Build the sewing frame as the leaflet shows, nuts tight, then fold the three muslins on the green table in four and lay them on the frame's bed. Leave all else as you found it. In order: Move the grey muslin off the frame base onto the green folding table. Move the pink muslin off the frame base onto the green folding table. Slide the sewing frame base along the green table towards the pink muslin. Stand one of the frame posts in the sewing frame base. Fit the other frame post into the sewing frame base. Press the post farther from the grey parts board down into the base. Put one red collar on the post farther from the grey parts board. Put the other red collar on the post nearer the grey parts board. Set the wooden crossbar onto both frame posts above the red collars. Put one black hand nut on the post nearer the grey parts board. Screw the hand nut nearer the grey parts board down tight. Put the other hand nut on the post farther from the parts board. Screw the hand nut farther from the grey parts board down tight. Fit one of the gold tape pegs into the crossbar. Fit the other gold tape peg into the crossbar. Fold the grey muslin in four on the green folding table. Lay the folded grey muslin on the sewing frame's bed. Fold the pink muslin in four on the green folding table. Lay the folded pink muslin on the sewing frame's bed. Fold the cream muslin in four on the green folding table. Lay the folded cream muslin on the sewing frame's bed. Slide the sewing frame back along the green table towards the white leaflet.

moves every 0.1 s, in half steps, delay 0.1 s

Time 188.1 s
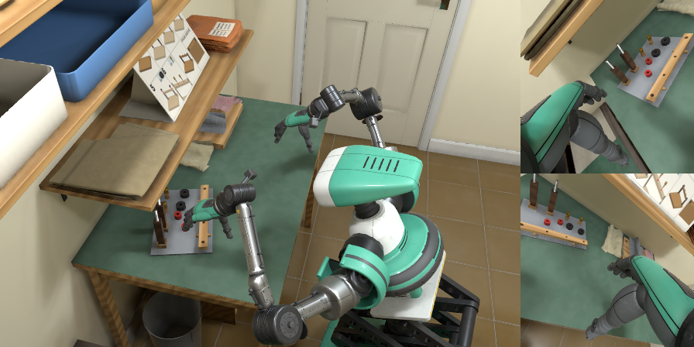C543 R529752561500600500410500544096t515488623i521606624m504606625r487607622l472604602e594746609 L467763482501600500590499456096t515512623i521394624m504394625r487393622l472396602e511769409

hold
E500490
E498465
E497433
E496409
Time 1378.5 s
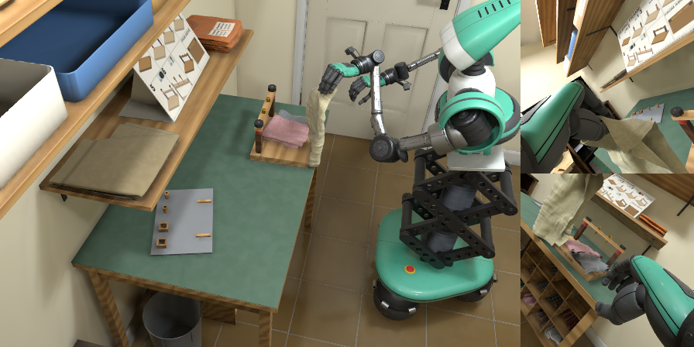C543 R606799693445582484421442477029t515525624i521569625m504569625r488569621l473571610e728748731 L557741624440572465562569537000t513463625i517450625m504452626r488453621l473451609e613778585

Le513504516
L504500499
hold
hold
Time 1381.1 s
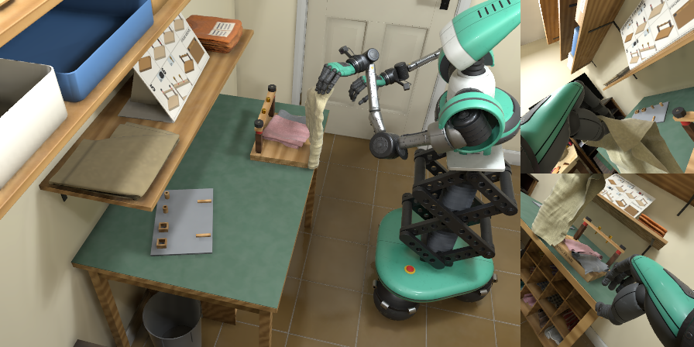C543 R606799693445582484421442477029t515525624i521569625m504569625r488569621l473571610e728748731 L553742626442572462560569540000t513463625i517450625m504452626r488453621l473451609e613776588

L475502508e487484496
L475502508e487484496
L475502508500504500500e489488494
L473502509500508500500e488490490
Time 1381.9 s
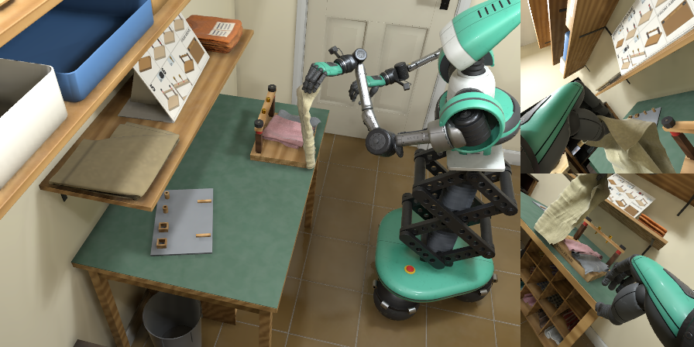C543 R606799693445582484421442477029t515525624i521569625m504569625r488569621l473571610e728748731 L542743630440572465563569535000t513463625i517450625m504452626r488453621l473451609e608771585

L482502503500518500500e491504473
L482502501500522500500e492508467
L484502501500526500500
L486504500500526500500
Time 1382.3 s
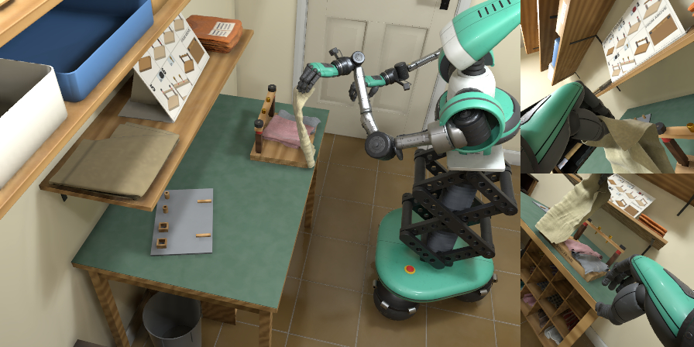C543 R606799693445582484421442477029t515525624i521569625m504569625r488569621l473571610e728748731 L538744631436572474566569528000t513463625i517450625m504452626r488453621l473451609e606771580

L488502502500524500500
L490502502500522500500
L494502499500516500500
L496502499500512500500
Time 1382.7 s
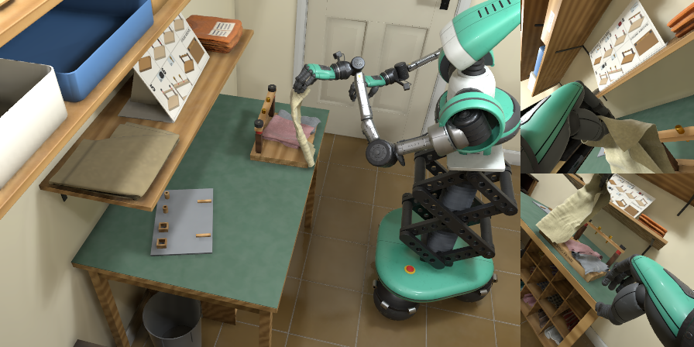C543 R606799693445582484421442477029t515525624i521569625m504569625r488569621l473571610e728748731 L535744632432572485570569516000t513463625i517450625m504452626r488453621l473451609e607774574

hold
hold
hold
hold
hold
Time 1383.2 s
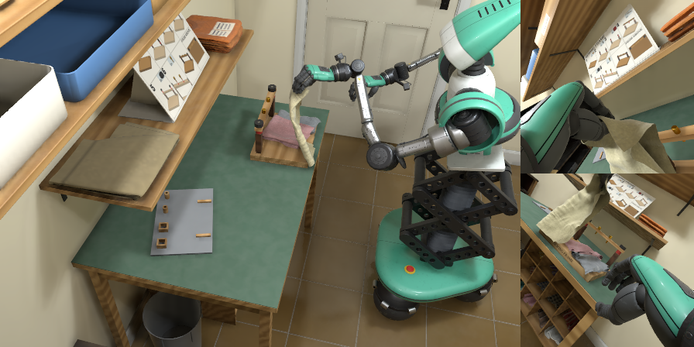C543 R606799693445582484421442477029t515525624i521569625m504569625r488569621l473571610e728748731 L534745632432572489571569512000t513463625i517450625m504452626r488453621l473451609e607775572

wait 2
L496500503500502500500
L493502505500504500500
L491502508500506500500e494494491
L489504510500506500500e490490488
L488504510500508500500e489488486
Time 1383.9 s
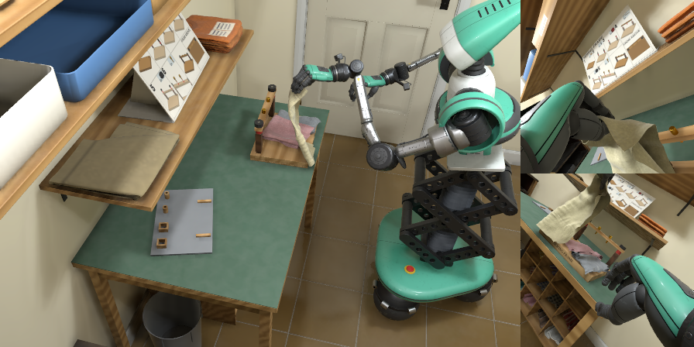C543 R606799693445582484421442477029t515525624i521569625m504569625r488569621l473571610e728748731 L533745633431572491571569510000t513463625i517450625m504452626r488453621l473451609e606775571

L488504510500508500500e489488486
L488502510500508500500e490488488
L488504510500508500500e492488487
L487504508500508500500e492488487
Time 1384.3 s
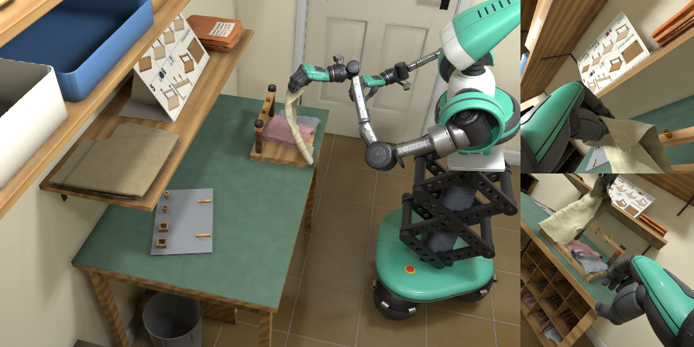C543 R606799693445582484421442477029t515525624i521569625m504569625r488569621l473571610e728748731 L531746635431572494572569506000t513463625i517450625m504451627r488453621l473451609e604772569

L489502510500508500500e492488489
L491504508500506500500e495492493
L491502508500506500500
hold
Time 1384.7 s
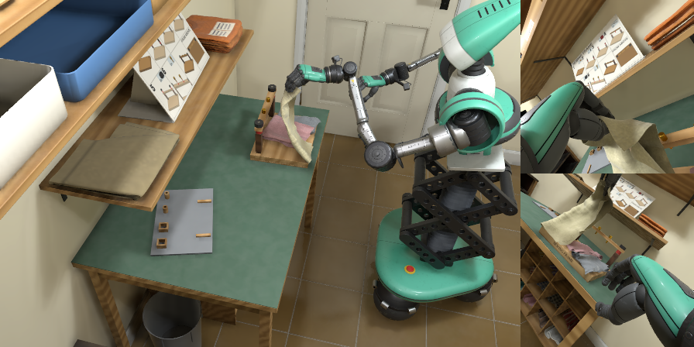C543 R606799693445582484421442477029t515525624i521569625m504569625r488569621l473571610e728748731 L528747637431572498572569503000t513463625i517450625m504451627r488453621l473451609e603770566

hold
hold
hold
hold
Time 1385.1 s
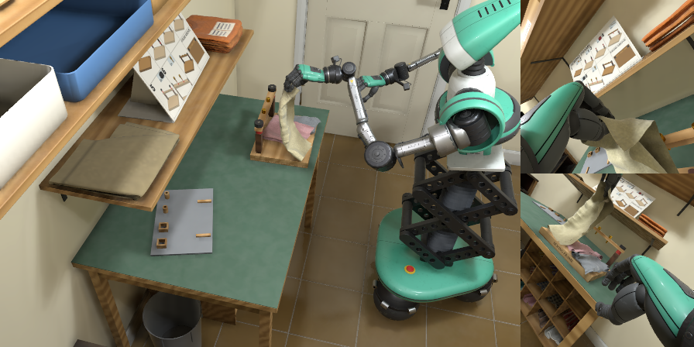C543 R606799693445582484421442477029t515525624i521569625m504569625r488569621l473571610e728748731 L527747638431572499572569502000t513463625i517450625m504451627r488453621l473451609e603770566

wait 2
L498502500
L494506501
L490512502500502500500
L488518502
L486522502500502500500
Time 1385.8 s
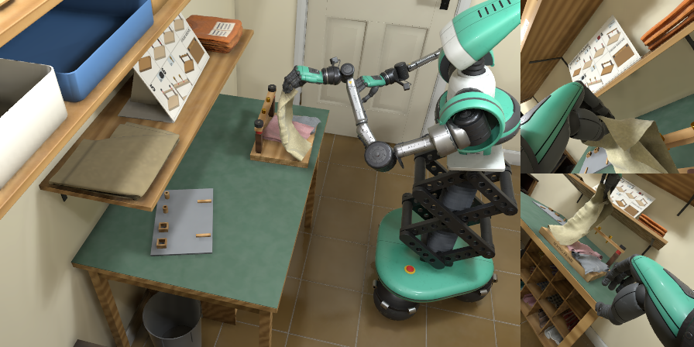C543 R606799693445582484421442477029t515525624i521569625m504569625r488569621l473571610e728748731 L526749638431572499572569501000t513463625i517450625m504451627r488453621l473451609e603770566

L486522502500502500500
L487522504500504500500
L487522504
L487522504500504500500
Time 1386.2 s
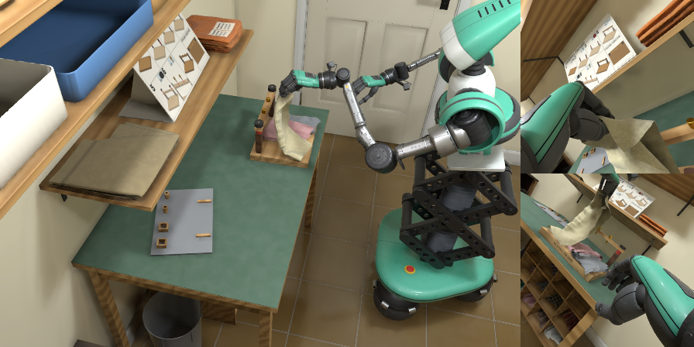C543 R606799693445582484421442477029t515525624i521569625m504569625r488569621l473571610e728748731 L523754639431572501572569500000t513463625i517450625m504451627r488453621l473451609e604772566

L486522502
L484522503
L484522503500502500500
L487522504500504500500
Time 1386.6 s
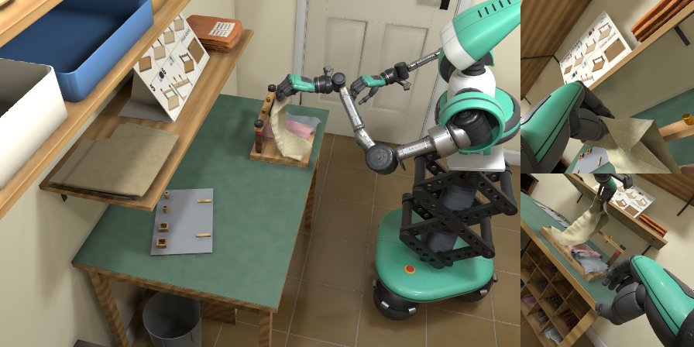C543 R606799693445582484421442477029t515525624i521569625m504569625r488569621l473571610e728748731 L520758640431572501572569499000t513463625i517450625m504451627r488453621l473451609e604773565

L488524504500504500500
L488524504500504502500
L490524504500504502500
L494526501500504502500
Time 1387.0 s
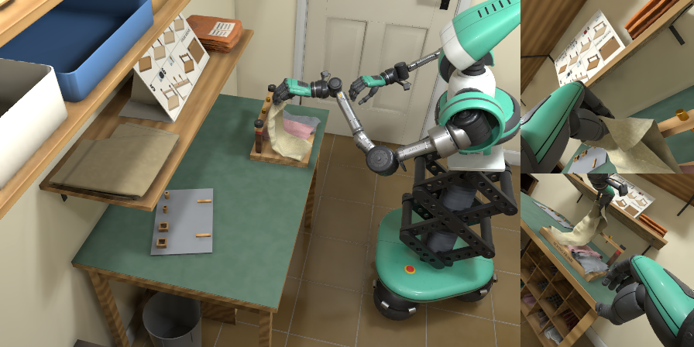C543 R606799693445582484421442477029t515525624i521569625m504569625r488569621l473571610e728748731 L517763641430572503572570497000t513463625i517450625m504451627r488453621l473451609e605774565

L496526501500504502500e502504488
L496524501500506502500
L498522500500506500500
L500520502500504500500
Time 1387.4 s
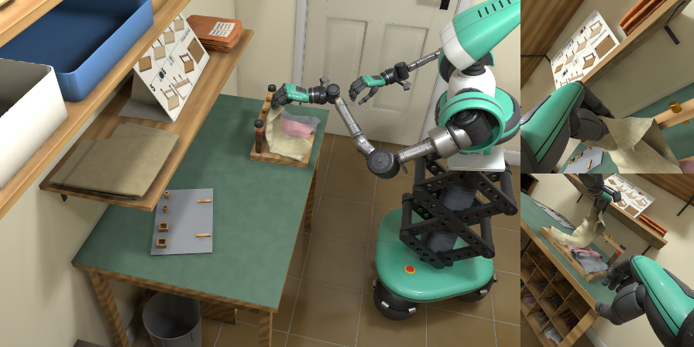C543 R606799693445582484421442477029t515525624i521569625m504569625r488569621l473571610e728748731 L516769641430571506571570494000t513463625i517450625m504451627r488453621l473451609e606775563

L500512500
L500506500500502500500
hold
hold
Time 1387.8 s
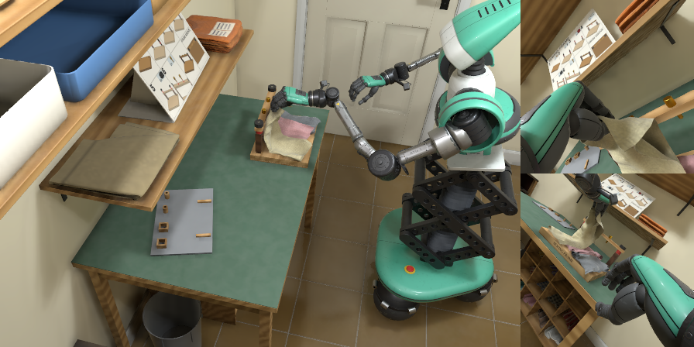C543 R606799693445582484421442477029t515525624i521569625m504569625r488569621l473571610e728748731 L516771641430571507571570493000t513463625i517450625m504451627r488453621l473451609e606776562

hold
L502504500502502502500
L504508499504502501500
L506516499507504503500
L508518501509506505500
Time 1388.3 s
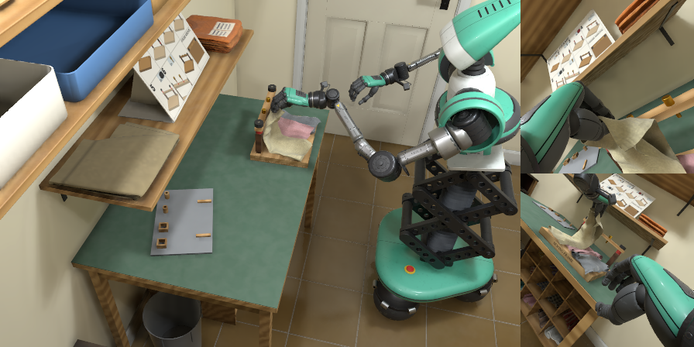C543 R606799693445582484421442477029t515525624i521569625m504569625r488569621l473571610e728748731 L517772641430571509570571493000t513463625i517450625m504451627r488453621l473451609e607777561

L511526502511506504500
L511526502513508504500
L512526502513508504500
L514524502511506504500
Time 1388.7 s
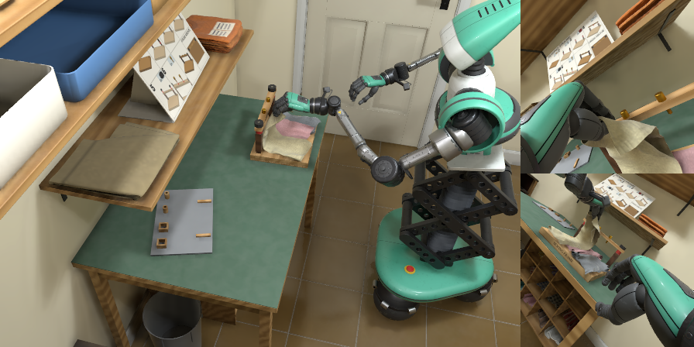C543 R606799693445582484421442477029t515525624i521569625m504569625r488569621l473571610e728748731 L518777642428568517568573496000t513463625i517450625m504451627r488453621l473451609e610781558

L517524503511504504500
L519524503511504504500
L518524501513504504500
L518524501513506504500
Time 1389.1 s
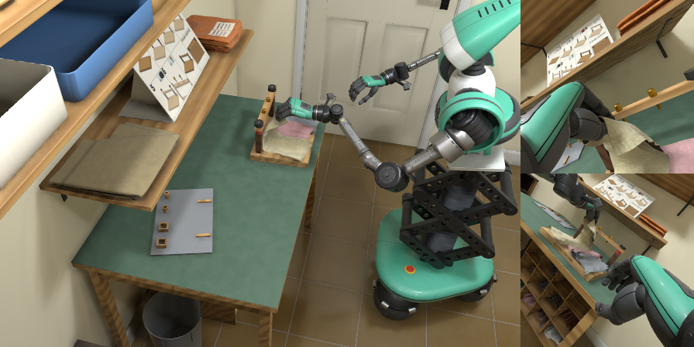C543 R606799693445582484421442477029t515525624i521569625m504569625r488569621l473571610e728748731 L521782643427564525566576500000t513463625i517450625m504451627r488453621l473451609e613785556

L520522501511504504500e514514486
L520520501511504504500
L520522501511504502500
L520520499511504502500
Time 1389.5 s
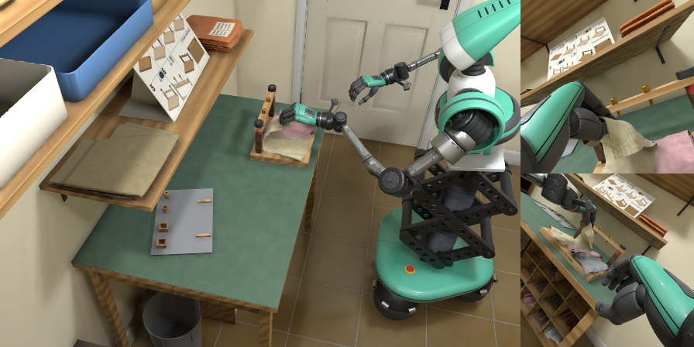C543 R606799693445582484421442477029t515525624i521569625m504569625r488569621l473571610e728748731 L525786643426559532563577504000t513463625i517450625m504451627r488453621l473451609e617788553

L522520498511502502500
L522520498511502502500
L522520498511502504500
L522520496511502504500
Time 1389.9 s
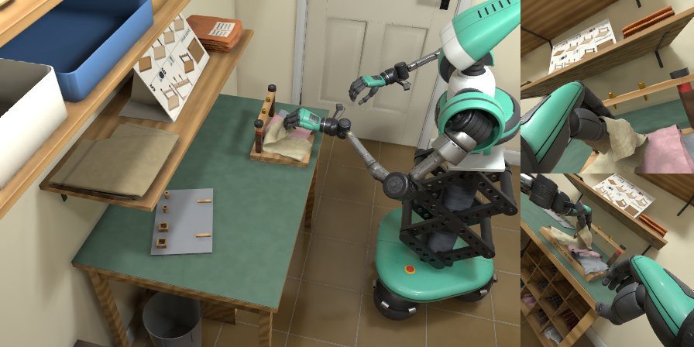C543 R606799693445582484421442477029t515525624i521569625m504569625r488569621l473571610e728748731 L530790643426555538562578509000t513463625i517450625m504451627r488453621l473451609e621791551

L522518496509502503500
L519516495508502501500
L515512495506500501500
L510508498504500501500
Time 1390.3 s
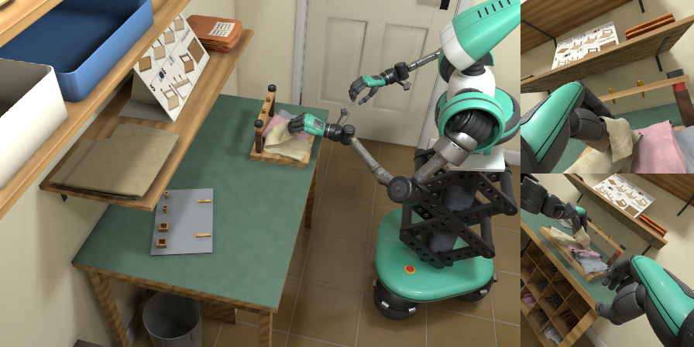C543 R606799693445582484421442477029t515525624i521569625m504569625r488569621l473571610e728748731 L534794642425551542561578513000t513463625i517450625m504451627r488453621l473451609e625794549

hold
L502502500
hold
hold
hold
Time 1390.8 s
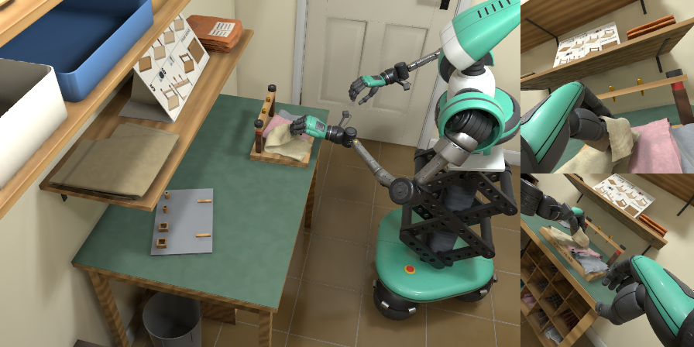C543 R606799693445582484421442477029t515525624i521569625m504569625r488569621l473571610e728748731 L535795642425550543560578515000t513463625i517450625m504451627r488453621l473451609e626795549

L500502500502500500500
L502506500
L504512497502502502500
L504514497502502502500
L504516497502502502500
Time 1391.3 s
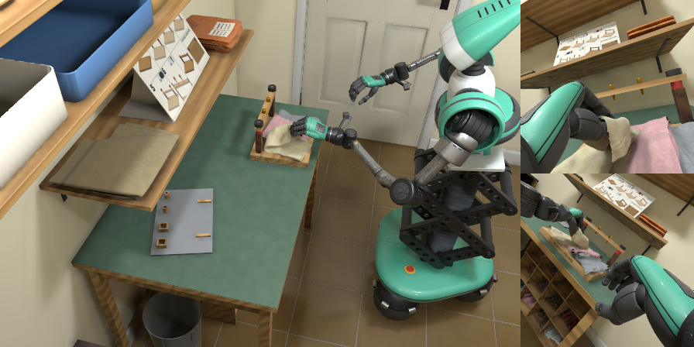C543 R606799693445582484421442477029t515525624i521569625m504569625r488569621l473571610e728748731 L536797642425549545560579516000t513463625i517450625m504451627r488453621l473451609e627795549

L504516497504502499500
L505518495504502499500
L505516493502502500500
L505514491500504502500
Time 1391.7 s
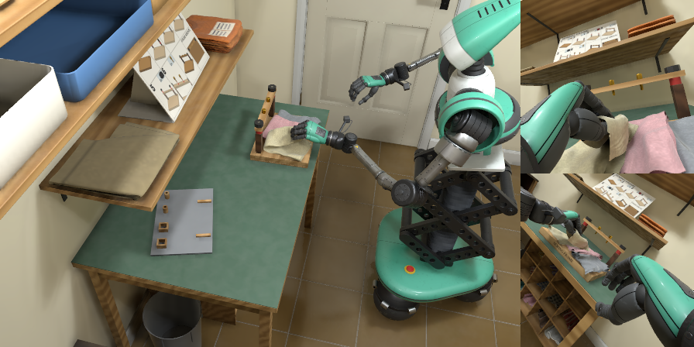C543 R606799693445582484421442477029t515525624i521569625m504569625r488569621l473571610e728748731 L537801641425548547560578517000t513463625i517450625m504451627r488453621l473451609e628796548

L502512489498504502500
L504512487498504502500e499494482
L504512485498504502500
L503510483498504502500
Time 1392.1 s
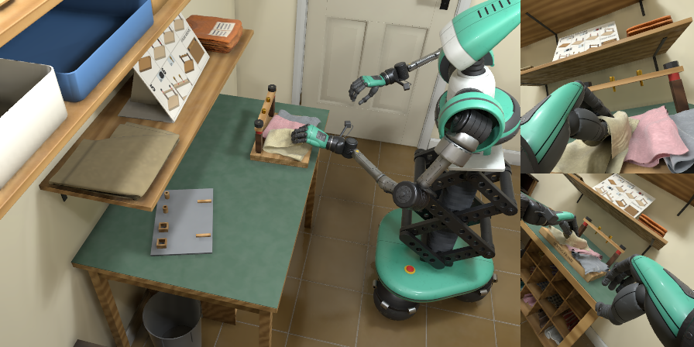C543 R606799693445582484422442477029t515525624i521569625m504569625r488569621l473571610e728748731 L537803639426547548559579514000t513463625i517450625m504451627r488453621l473451609e629796545

L503510483496504503500
L505506483494504503500
L505506483492504503500
L503504483492504503500
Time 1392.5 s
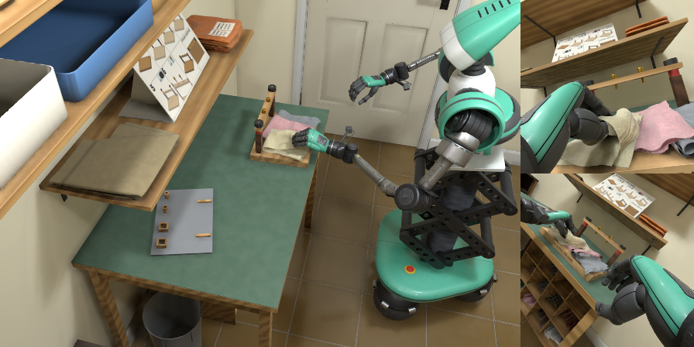C543 R606799693445582484422442477029t515525624i521569625m504569625r488569621l473571610e728748731 L538805635426547549558581510000t513463625i517450625m504451627r488453621l473451609e629795541

L503504483492504503500
L505502483492504503500
L505502483490504504500
L505502483492504503500
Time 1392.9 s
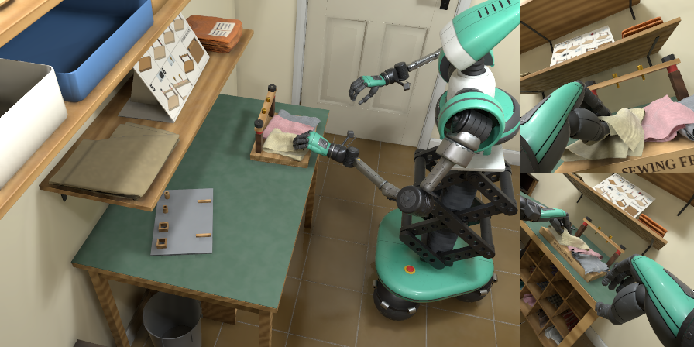C543 R606799693445582484421442477029t515525624i521569625m504569625r488569621l473571610e728748731 L539806632427548548556582504000t513463625i517450625m504451627r488453621l473451609e630793536

L504502485492504503500
L504500487494502503500
L503500491
L501500496498500500500
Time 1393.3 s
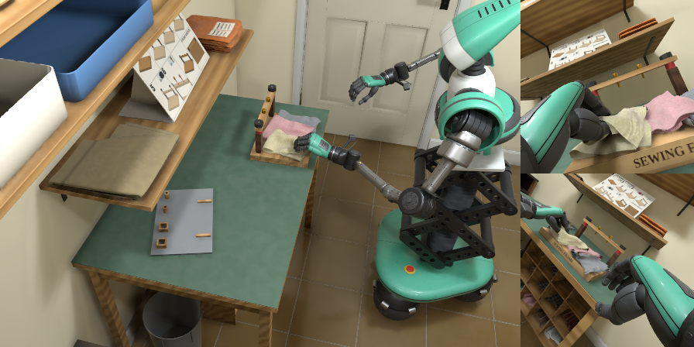C543 R606799693445582484421442477029t515525624i521569625m504569625r488569621l473571610e728748731 L540806629427549547555584499000t513463625i517450625m504451627r488453621l473451609e630792532

hold
hold
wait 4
L500498502
hold
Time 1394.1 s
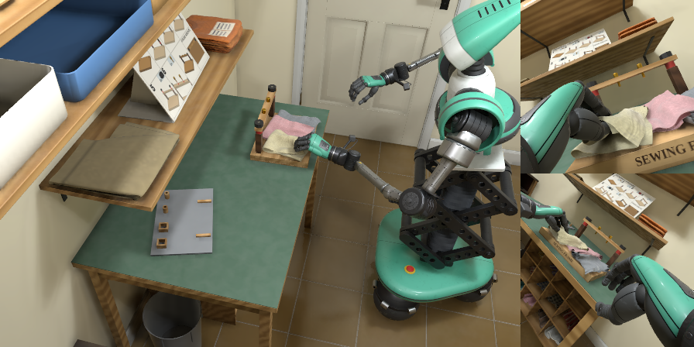C543 R606799693445582484421442477029t515525624i521569625m504569625r488569621l473571610e728748731 L540806629427549547555584498000t513463625i517450625m504451627r488453621l473451609e630792532

hold
hold
L502500498494500501500
L504502497490500504500
L504504497488502504500
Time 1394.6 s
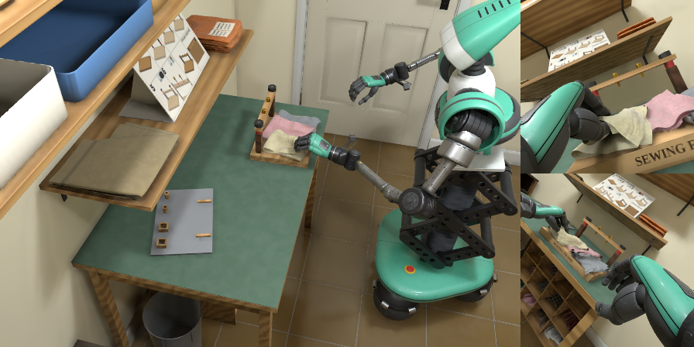C543 R606799693445582484421442477029t515525624i521569625m504569625r488569621l473571610e728748731 L540806629426550546554584496000t513463625i517450625m504451627r488453621l473451609e630792532

L504504497486502502500
L503502495486500502500
L504502497488500502500
L504502499492500501500
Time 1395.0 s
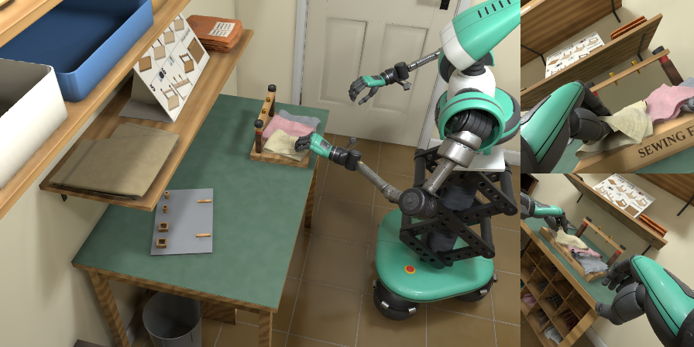C543 R606799693445582484421442477029t515525624i521569625m504569625r488569621l473571610e728748731 L541807628425552542552584488000t513463625i517450625m504451627r488453621l473451609e630791530

hold
L500500500
hold
Ll500499500
L500498500t504483493i503507497m500501497r499495501l498494501
Lt503500498i503494500m500490499r499489501l498485501
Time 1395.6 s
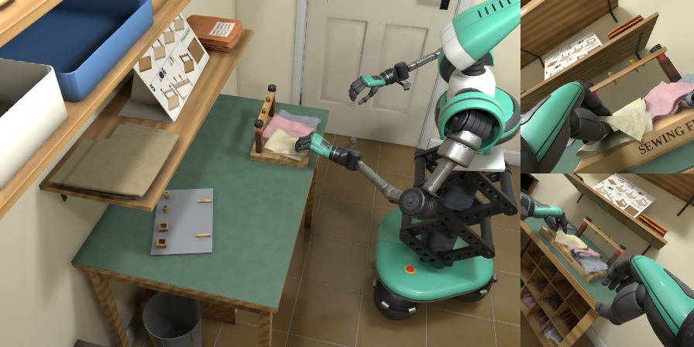C543 R606799693445582484421442477029t515525624i521569625m504569625r488569621l473571610e728748731 L541808628425553540552584486000t513463625i517450625m504451627r488453621l473451609e630791530

L498496500t502511499i502482500m500482499r500480500l500480500
L496494501t502515500i501481500m501484500r500483500l501484500
L496494501i501485500m501488500l501491499
L496494501t500506500i501495500r500495500l501496499
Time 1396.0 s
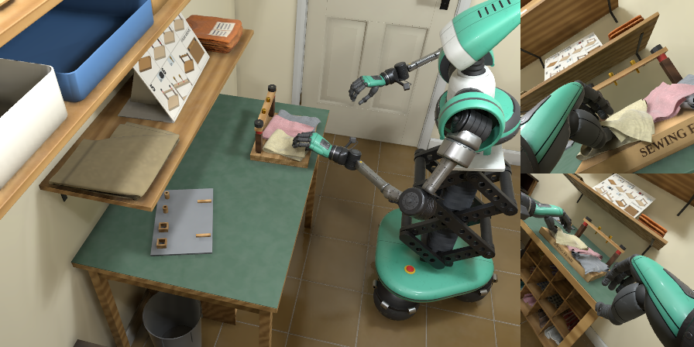C543 R606799693445582484421442477029t515525624i521569625m504569625r488569621l473571610e728748731 L540807628425553540552584486023t515472624i520433625m504435625r487433622l472431610e630790530

L496494501t500501500
L496494501l500499500
L498494502e492494499
L498494502
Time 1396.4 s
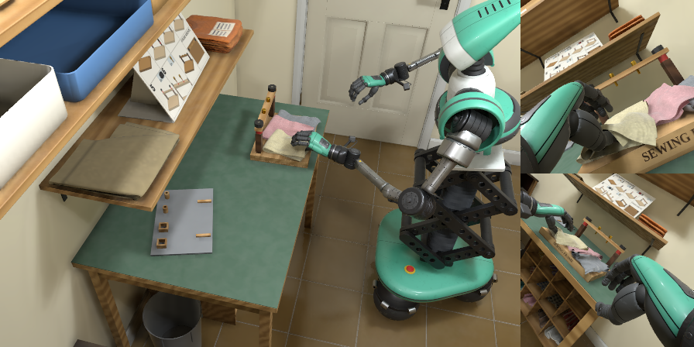C543 R606799693445582484421442477029t515525624i521569625m504569625r488569621l473571610e728748731 L540806628425553541552584486029t515475624i521431625m504431625r487430622l472428609e629790530

L498494500
hold
L504498497
L509500494
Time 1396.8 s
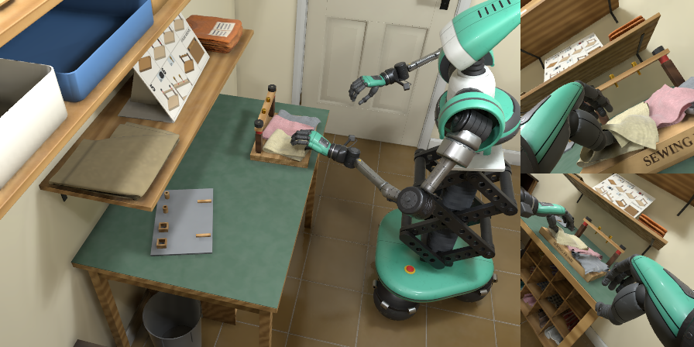C543 R606799693445582484421442477029t515525624i521569625m504569625r488569621l473571610e728748731 L539805628425553541552584486029t515475624i521431625m504431625r487430622l472428609e628789530

L515500491
L519500491
L523498490
L525498490
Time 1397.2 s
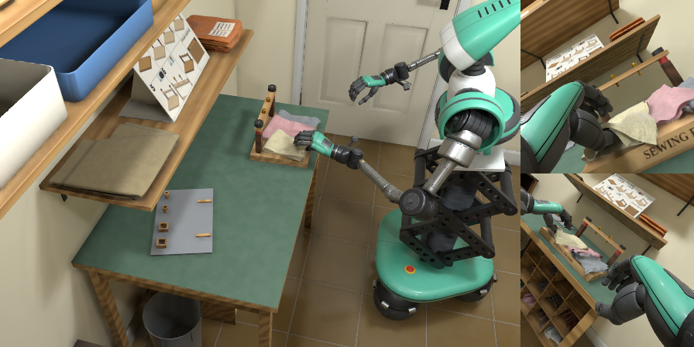C543 R606799693445582484421442477029t515525624i521569625m504569625r488569621l473571610e728748731 L542805627425553540552584486029t515475624i521431625m504431625r487430622l472428609e630789528

L527500489
L528500487
L530498487
L534494484
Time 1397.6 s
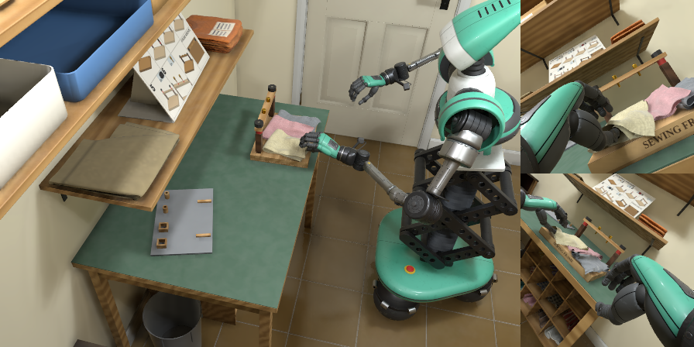C543 R606799693445582484421442477029t515525624i521569625m504569625r488569621l473571610e728748731 L548805624425553540552584486029t515475624i521431625m504431625r487430622l472428609e632789525

L540490483
L543486481e513484467
L545482480
L547482478
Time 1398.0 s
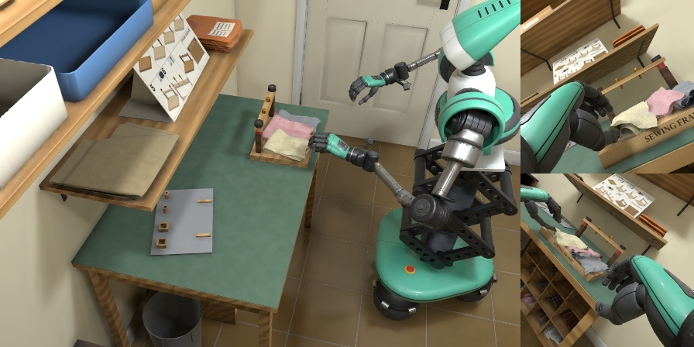C543 R606799693445582484422442477029t515525624i521569625m504569625r488569621l473571610e728748731 L556803620425553540552584486029t515475624i521431625m504431625r487430622l472428609e636787519

L547482478
L545482480
L538484484
L528490487
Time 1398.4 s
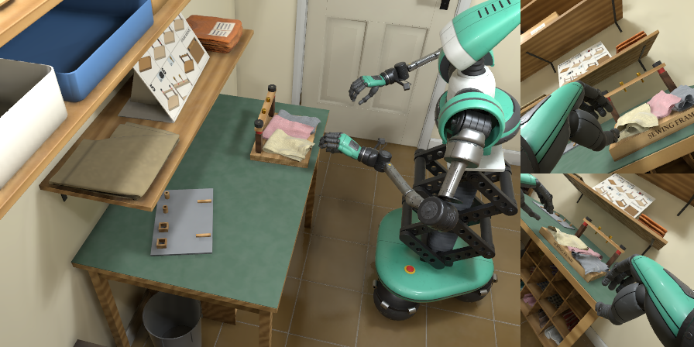C543 R606799693445582484422442477029t515525624i521569625m504569625r488569621l473571610e728748731 L566799616425553540552584486029t515475624i521431625m504431625r487430622l472428609e640783512

L515494493
hold
hold
hold
L502500500
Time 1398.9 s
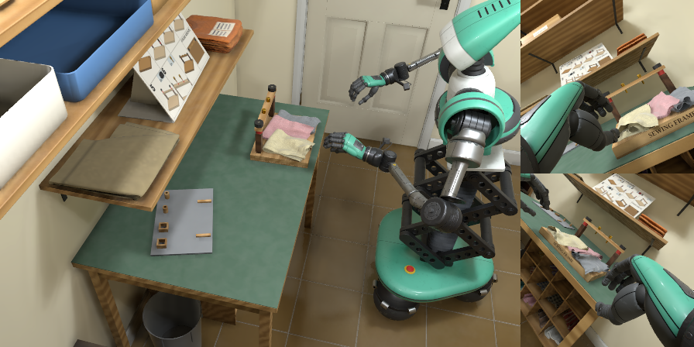C543 R606799693445582484421442477029t515525624i521569625m504569625r488569621l473571610e728748731 L569798615425553540552584486029t515475624i521431625m504431625r487430622l472428609e641782510

L504500497 B502500500
L508500497 B504499500
L512500496 B506499500
L515502495 B508500500
